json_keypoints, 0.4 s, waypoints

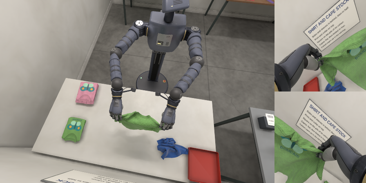R 834 -233 483, 40 6 -92, 91 12 40, 1, tips 14 37 126, 22 53 127, 3 53 127, -13 47 122, -28 49 109. L 840 36 482, 39 -10 -92, -91 14 -40, 0, tips 16 -44 122, 21 -58 125, 4 -57 124, -12 -54 122, -28 -57 109. Base. Camera 1002 -98 1298, -41 -6 -91, -16 99 1
{"right": {"points": [786.0, -240.9, 592.7, 824.1, -234.5, 478.6, 843.5, -232.1, 487.2], "thumb": [14.4, 36.7, 125.9], "index": [21.8, 53.1, 126.5], "middle": [3.2, 53.0, 127.2], "ring": [-12.9, 47.4, 122.0], "little": [-27.6, 48.6, 109.3]}, "left": {"points": [793.4, 47.8, 591.9, 831.0, 37.2, 478.0, 849.1, 34.3, 486.0], "thumb": [15.6, -44.2, 122.1], "index": [20.8, -58.3, 124.8], "middle": [3.8, -57.3, 124.1], "ring": [-12.3, -53.9, 121.8], "little": [-28.0, -56.7, 109.3]}, "base": [0.0, 0.0, 0.000]}

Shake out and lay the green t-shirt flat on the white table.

{"right": {"points": [799.6, -252.0, 592.2, 841.0, -247.1, 479.2, 859.0, -245.0, 487.6], "thumb": [16.5, 57.4, 118.9], "index": [20.3, 42.3, 122.9], "middle": [4.2, 45.3, 123.5], "ring": [-12.8, 47.6, 122.0], "little": [-27.7, 49.4, 109.3]}, "left": {"points": [805.3, 35.1, 591.8, 846.4, 27.5, 478.9, 864.3, 24.7, 487.4], "thumb": [16.3, -50.9, 119.8], "index": [20.5, -52.0, 122.7], "middle": [3.9, -55.7, 123.4], "ring": [-12.3, -53.8, 121.8]}}
